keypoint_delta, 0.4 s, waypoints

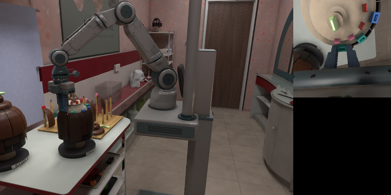R -367 314 922, 0 100 0, 91 -1 -42, 18. Base. Camera 1355, 0 27 96, 100 -2 0

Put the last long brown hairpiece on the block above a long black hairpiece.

R500509500505500498494500503 B500500500
